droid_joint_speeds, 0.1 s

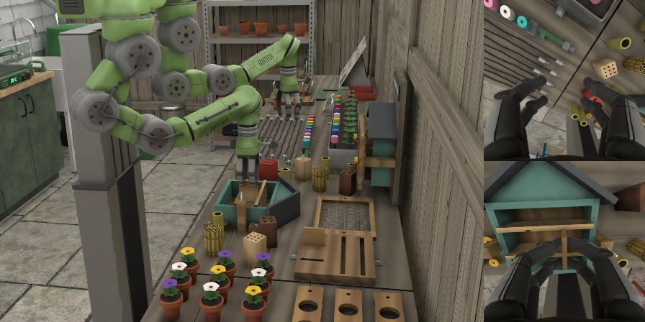R joints -42 -43 88 60 128 136 -98, 328 19 126, -1 -3 -100, -2 -100 3, 2, tips 19 -9 147, 18 10 147, -18 10 146, -18 -9 146. L joints 41 -15 92 35 121 146 -162, 401 479 211, 0 0 -100, 47 -88 0, 56, tips 18 36 147, 18 -36 146, -18 -36 146, -18 36 146. Torso joints 813. Base. Camera 609 -1493 771, -18 92 -35, 98 18 -3

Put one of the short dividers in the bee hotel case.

[0.01, 0.09, -0.30, 0.06, 0.17, -0.26, 0.17, 1.00, 0.000, 0.000, 0.000, 0.000, 0.000, 0.000, 0.000, 0.000, 0.000, 0.000, 0.000, 0.000, 0.00, -0.01, 0.01, 0.00, 0.00, 0.00, 0.00, 0.56, 0.000, 0.000, 0.000, 0.000, 0.000, 0.000, 0.000, 0.000, 0.000, 0.000, 0.000, 0.000, 0.000, 0.000, 0.000, 0.00]
